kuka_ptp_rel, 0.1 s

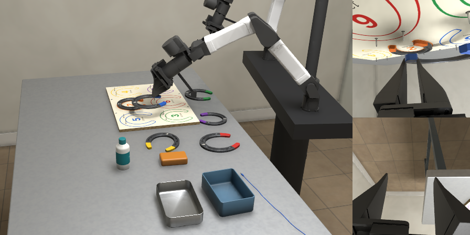R joints 1 -9 121 46 90 1, 340 -295 104, 38 0 -92, -1 100 0, 75. L joints 5 44 74 11 88 -2, 667 237 62, 77 -12 -63, 15 99 0, 17. Camera 748 1897 778, -9 -89 -44, -100 9 2

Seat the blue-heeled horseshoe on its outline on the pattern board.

L: PTP_REL {A1 -1.93, A2 1.84, A3 -2.97, A4 1.31, A5 -2.24, A6 -1.82}
L: GRIP(6.8)
